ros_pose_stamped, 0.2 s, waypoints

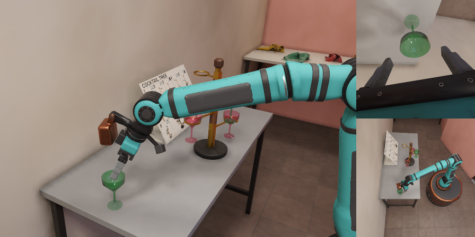R 616 502 162, 31 31 -90, -71 71 0, 100. Camera -118 902 707, 69 -59 -42, -64 -77 4
pose: {position: {x: 0.6164, y: 0.5021, z: 0.1624}, orientation: {x: -0.372, y: 0.901, z: 0.086, w: 0.208}}
gripper: {position: 0.0995}

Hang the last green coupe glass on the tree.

pose: {position: {x: 0.6229, y: 0.5071, z: 0.1429}, orientation: {x: -0.372, y: 0.901, z: 0.085, w: 0.208}}
